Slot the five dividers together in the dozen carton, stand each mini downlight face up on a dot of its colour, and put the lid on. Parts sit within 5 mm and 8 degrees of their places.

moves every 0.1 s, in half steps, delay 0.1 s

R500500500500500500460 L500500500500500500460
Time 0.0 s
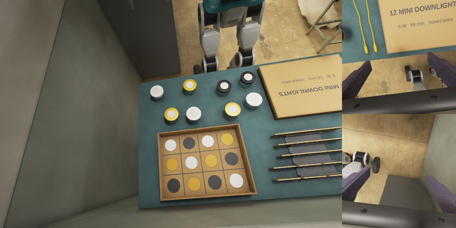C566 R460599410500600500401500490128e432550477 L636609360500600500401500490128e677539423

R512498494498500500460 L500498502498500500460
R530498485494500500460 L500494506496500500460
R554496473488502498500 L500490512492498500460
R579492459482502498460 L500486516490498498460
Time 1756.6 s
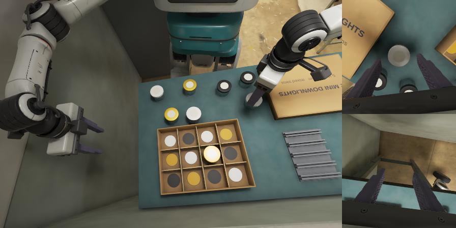C566 R416625279500600500491500600063e398566352 L555637319501600500436501423080e627549329

L498520500
hold
hold
hold
L504484496
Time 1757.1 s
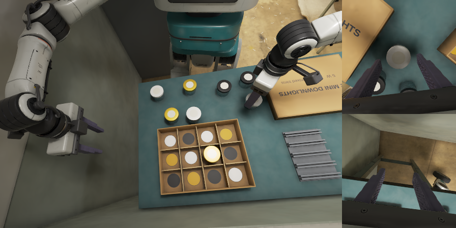C566 R416625279500600500491500600063e398566352 L555641320500600500436500423080e626552327

L510466492e516484520
L518446486
L524430482
L530414475
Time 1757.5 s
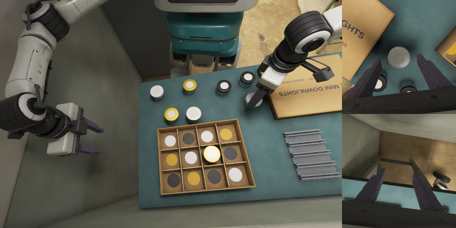C566 R416625279500600500491500600063e398566351 L557634318500600500436500423080e629549331

L532406473
L530412475500500500500
L526424480e508486520
L518444484e502484512
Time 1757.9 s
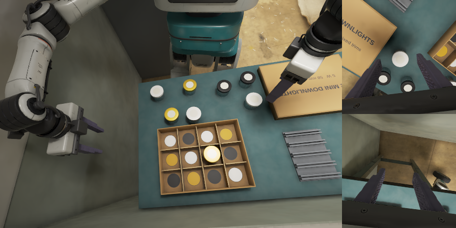C566 R416625279500600500491500600063e398566352 L563615313499600500436499423080e634548339

L512464490
L506484494
hold
L500500500
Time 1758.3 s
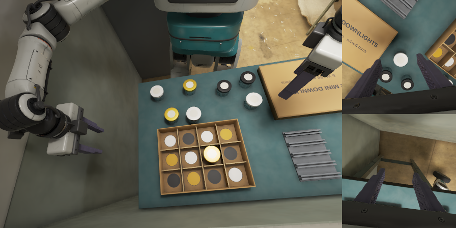C566 R416625279500600500491500600063e398566352 L566606310500600500436500423080e635546341

hold
L498502502
L494516506
L488532510
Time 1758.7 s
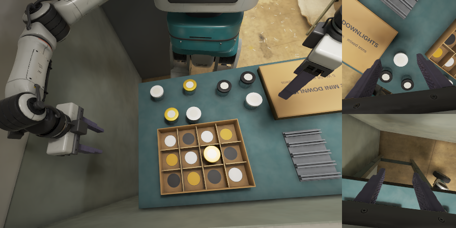C566 R416625279500600500491500600063e398566351 L566606310500600500436500423080e635546340

L478552516
L470570525
L466584529e479506470
L465592531e475504464
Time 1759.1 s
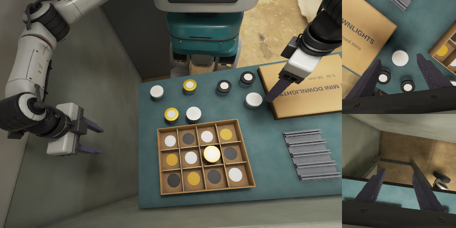C566 R416625279500600500491500600063e398566351 L561619315500600500436500423080e633547337

L470586527e473508464
L478574518
L488556510
L496538504
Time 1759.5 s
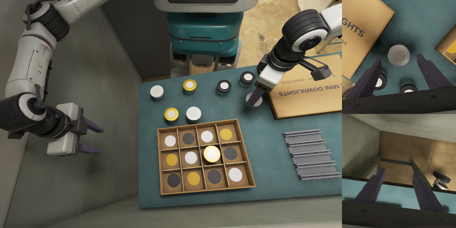C566 R416625279500600500491500600063e398566351 L555637320501600500436500423080e627549329

L498520500
hold
L500500500
hold
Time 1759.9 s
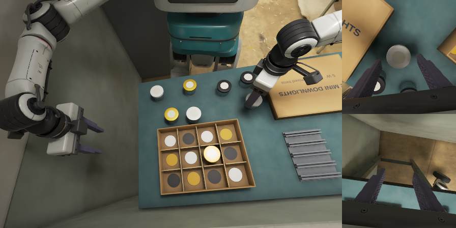C566 R416625279500600500491500600063e398566351 L555641320500600500436500423080e626551327

L502496500
L504484496
L510468492
L518448486
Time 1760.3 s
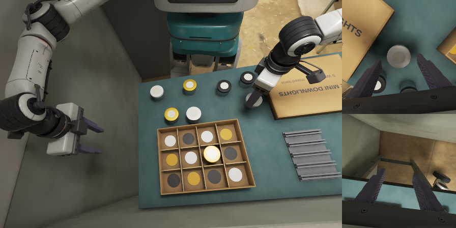C566 R416625279500600500491500600063e398566351 L555638319500600500436500423080e627551328

L524430480
L528414476e525482538
L532406473e521482536
L530412475e514486528
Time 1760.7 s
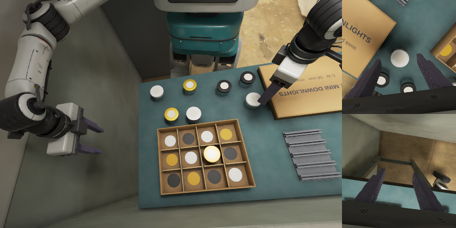C566 R416625279500600500491500600063e398566351 L561622315499600500436499423080e632548335

L526426480
L518444484
L512464490
L506482496
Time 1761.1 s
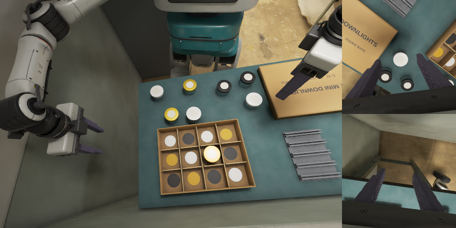C566 R416625279500600500491500600063e398566352 L566607311499600500436499423080e635546340

hold
hold
hold
hold
L494516504
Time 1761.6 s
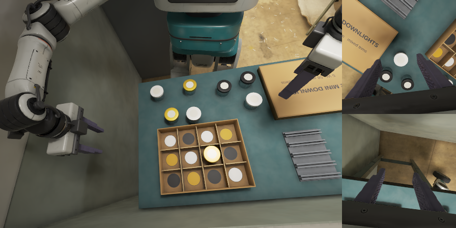C566 R416625279500600500491500600063e398566352 L566606310500600500436500423080e635546340

L486534510
L478554518
L470570525
L466584529e482502472
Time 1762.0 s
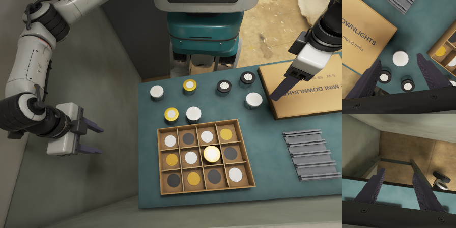C566 R416625279500600500491500600063e398566352 L563615313500600500436500423080e634547339

L466592529e475500466
L472586524
L478574518
L488556510
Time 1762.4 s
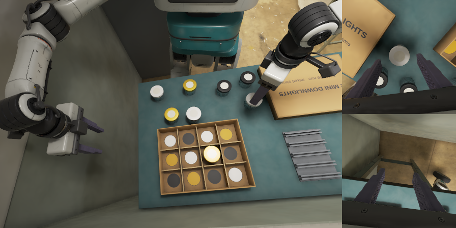C566 R416625279500600500491500600063e398566352 L556634319501600500436500423080e629548331

L494538504
L498520502
hold
hold
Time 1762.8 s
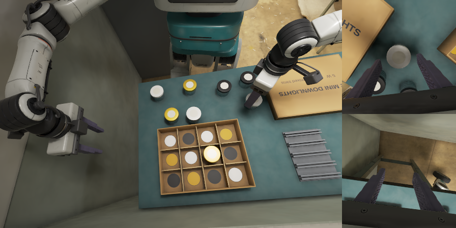C566 R416625279500600500491500600063e398566351 L555641320500600500436500423080e626551327

hold
hold
L506484494
L512466490
L518446486
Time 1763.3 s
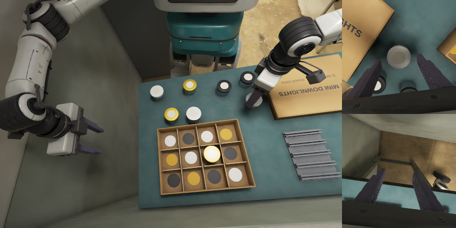C566 R416625279500600500491500600063e398566352 L556638319500600500436500423080e627550328

L524430482
L528414476e523484538
L532406473e517482534
L530412475e514486528
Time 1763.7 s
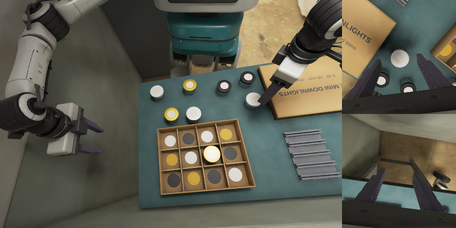C566 R416625279500600500491500600063e398566352 L561622315500600500436499423080e632548336

L526426480
L518446486
L512464490
L506482494
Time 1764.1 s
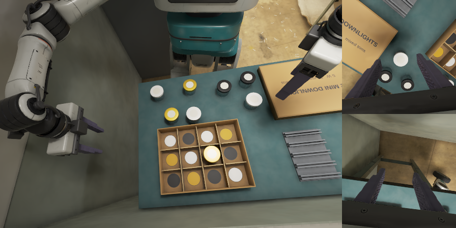C566 R416625279500600500491500600063e398566352 L566607311499600500436499423080e635546340

hold
hold
hold
hold
L494516504
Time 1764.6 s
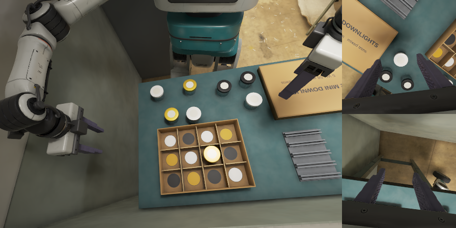C566 R416625279500600500491500600063e398566352 L566606310500600500436500423080e635546341

L486532510
L478552518
L470570525
L466586529e482502472
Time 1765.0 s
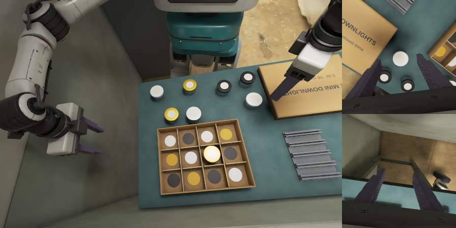C566 R416625279500600500491500600063e398566351 L563615313500600500436500423080e634547339

L466592529e473502464
L470586525e473508462
L478574518
L488556510
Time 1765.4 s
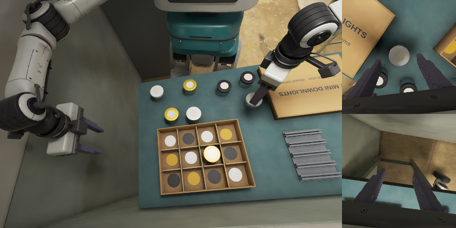C566 R416625279500600500491500600063e398566351 L556634319501600500436500423080e628547331

L494538504
L498520500
Le502510500
hold
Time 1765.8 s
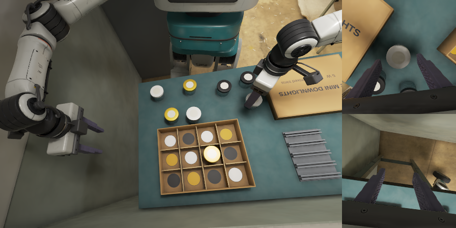C566 R416625279500600500491500600063e398566352 L555641320500600500436500423080e626550327

hold
hold
hold
L506484496
L512466492
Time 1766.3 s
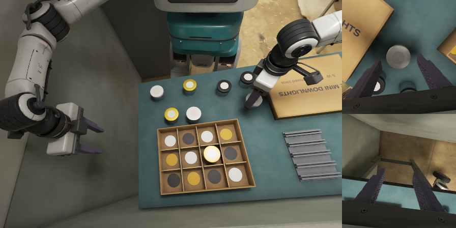C566 R416625279500600500491500600063e398566352 L555641320500600500436500423080e626551327

L518446486
L522430480
L528416476
L532406473
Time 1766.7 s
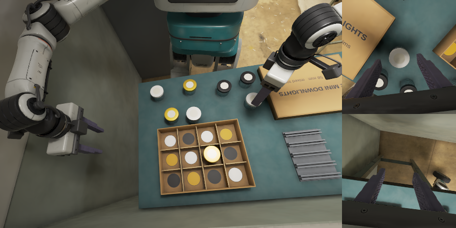C566 R416625279500600500491500600063e398566352 L558630317500600500436499423080e631550333

L530412477e514484528
L526426480e506484518
L520446484e500486510
L512464490
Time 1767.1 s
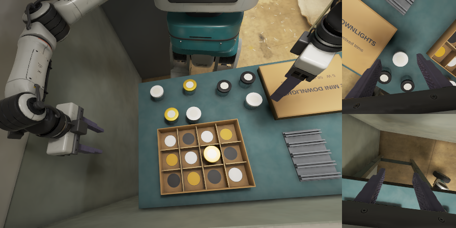C566 R416625279500600500491500600063e398566351 L565611312499600500436499423080e635547340

L506482496
hold
hold
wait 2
L494514504
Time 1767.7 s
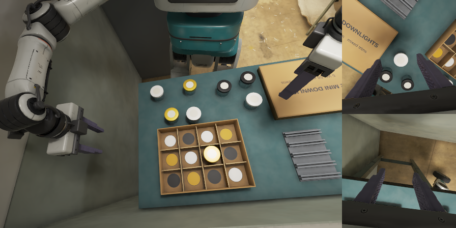C566 R416625279500600500491500600063e398566352 L566606310500600500436500423080e635546340

L486532510
L478554518
L470570525
L466584529
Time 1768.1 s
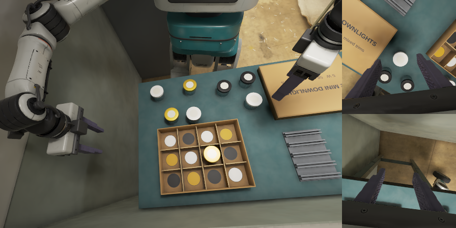C566 R416625279500600500491500600063e398566351 L564613312500600500436500423080e634547339

L465592531e475506464
L470586525e473506464
L480574518
L488556510
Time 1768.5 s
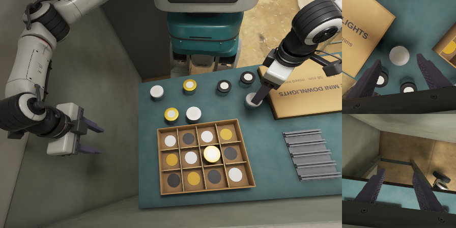C566 R416625279500600500491500600063e398566351 L557632318501600500436500423080e629548331

L494538504
L498520500
L500506500
hold
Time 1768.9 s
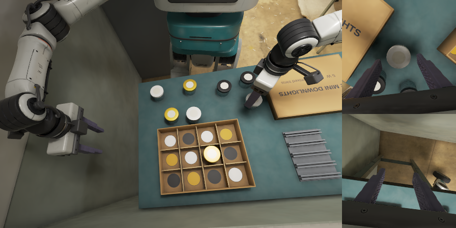C566 R416625279500600500491500600063e398566351 L555641320500600500436500423080e626551327

hold
hold
L506486496
L512468492
L518446486
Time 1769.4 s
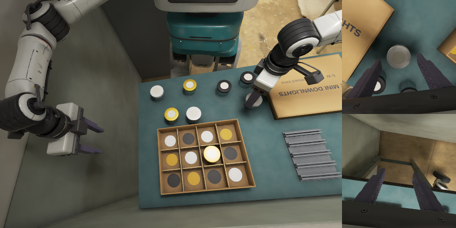C566 R416625279500600500491500600063e398566352 L555640319500600500436500423080e627551328

L522428480
L528414476e521482536
L532406473e517480534
L530412475
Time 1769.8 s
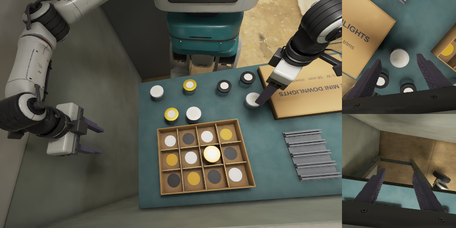C566 R416625279500600500491500600063e398566352 L560625315500600500436499423080e632549335

L526426480
L520446486502500498500
L512464490
L506482494
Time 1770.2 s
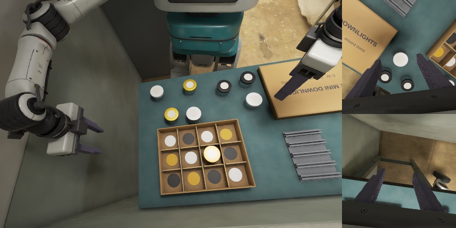C566 R416625279500600500491500600063e398566352 L566608311500600500436500423080e635547340

hold
hold
L494516506
L486534512
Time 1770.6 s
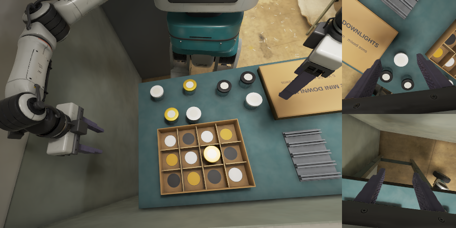C566 R416625279500600500491500600063e398566352 L566606310500600500436500423080e635546340

L476554518
L470570525e490502482
L466584529e484502474
L464590529e477506464
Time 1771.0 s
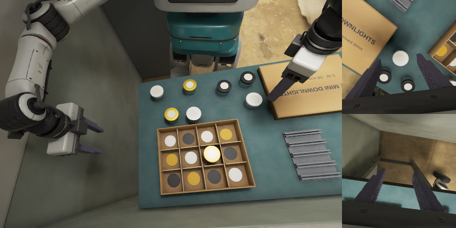C566 R416625279500600500491500600063e398566352 L562617314501600500436501423080e633547337

L470586525e473512462
L480574518e479516470
L488556510e486518478
L494538504e492512486
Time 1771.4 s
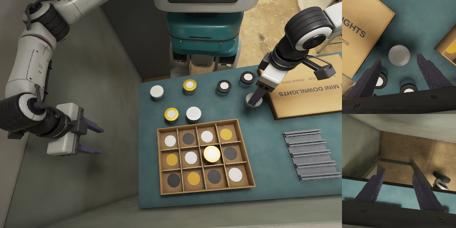C566 R416625279500600500491500600063e398566351 L556635319501600500436501423080e627549329

L498520500
L500506500
hold
hold
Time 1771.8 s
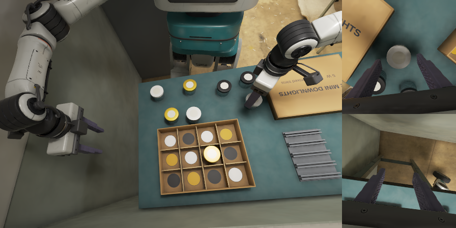C566 R416625279500600500491500600063e398566351 L555641320500600500436501423080e626551327

hold
L504486496
L510468492
L518446486
L524430480
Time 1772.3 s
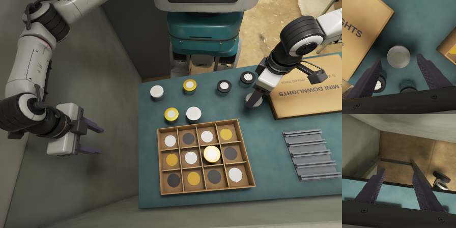C566 R416625279500600500491500600063e398566352 L556637319500600500436500423080e628550329

L530414475
L532406473e523482538
L530412475
L526424480
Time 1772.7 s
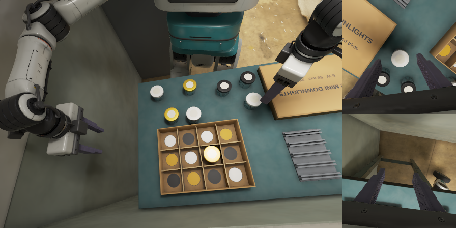C566 R416625279500600500491500600063e398566352 L562619314500600500436500423080e634548337

L520444484
L512464488
L506484494
L502494498
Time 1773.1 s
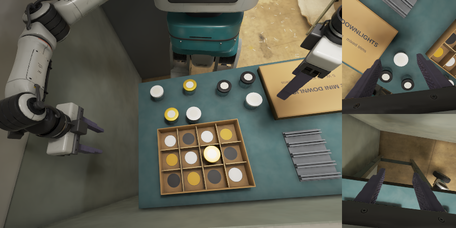C566 R416625279500600500491500600063e398566352 L566606310500600501436500423080e635546340

hold
hold
L494516506
L486534512
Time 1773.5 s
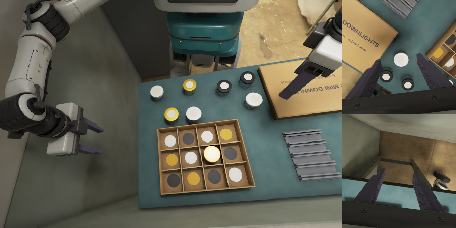C566 R416625279500600500491500600063e398566352 L566606310500600500436500423080e635546340

L476554518
L470570523e488502480
L466586527e486502474
L464592529
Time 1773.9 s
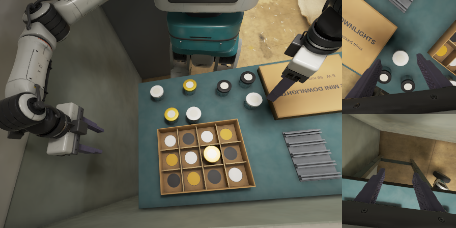C566 R416625279500600500491500600063e398566351 L562617314501600500436501423080e633547337

L470586525
L480574518
L488556510498500502500
L494538506
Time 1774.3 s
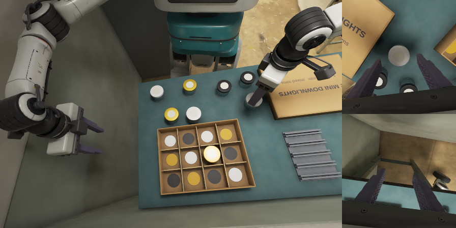C566 R416625279500600500491500600063e398566351 L556635319501600500436501423080e627549329

L498520502
L500506500
hold
hold
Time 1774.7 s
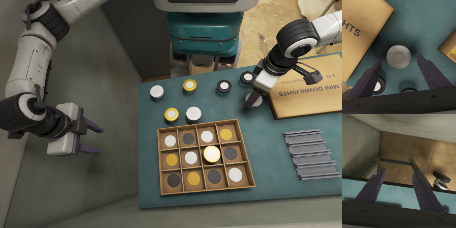C566 R416625279500600500491500600063e398566351 L555641320500600500436500423080e626551327

hold
L504484496
L510468490e512486518
L518448486e523484530
L524430482e527488536
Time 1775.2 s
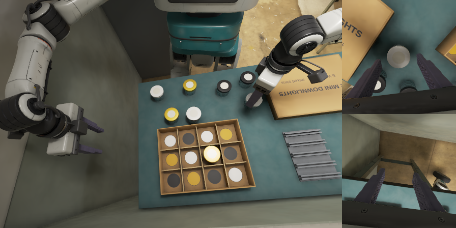C566 R416625279500600500491500600063e398566351 L556637319500600500436500423080e628550329

L530414475e525488538
L532406473e523488536
L530412475e514488528
L526424480
